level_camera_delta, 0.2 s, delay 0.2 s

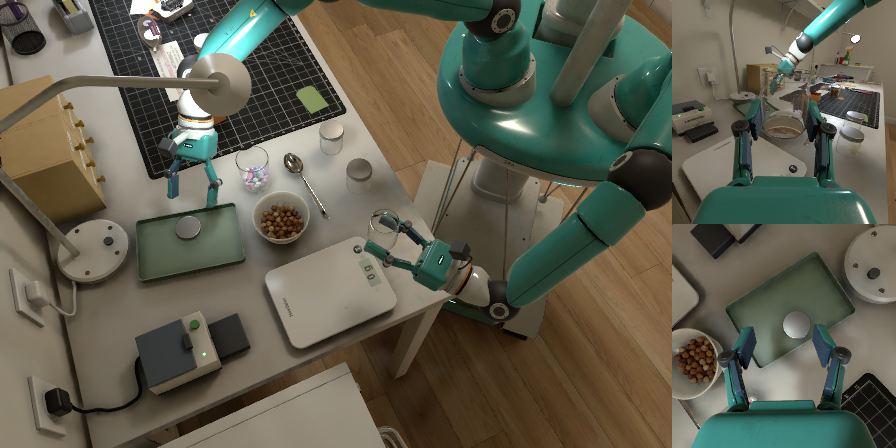R -269 874 546, -14 78 -61, -96 4 27, 70. L 87 801 428, -87 -18 46, 46 0 89, 49. Camera 1720, 1 87 49, 100 -1 0

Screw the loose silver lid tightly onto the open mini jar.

R479510504502498504500 L500500500500500500490
